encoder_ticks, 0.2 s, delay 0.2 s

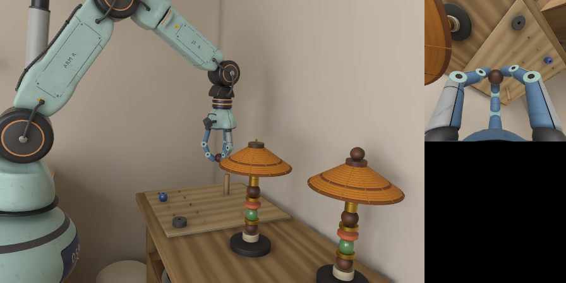R joints -17 20 97 -2 56 -95, 468 142 1034, -1 0 -100, -38 92 1, 21, tips 0 -18 146, 17 10 146, -16 9 146. Torso joints 286. Base. Camera 256 -797 1265, 19 96 -19, 98 -19 3
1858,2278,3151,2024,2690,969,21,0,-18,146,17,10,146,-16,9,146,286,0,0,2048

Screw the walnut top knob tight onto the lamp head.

1905,2256,3102,2031,2760,717,7,0,-3,139,-1,-1,135,2,-1,135,286,0,0,2048
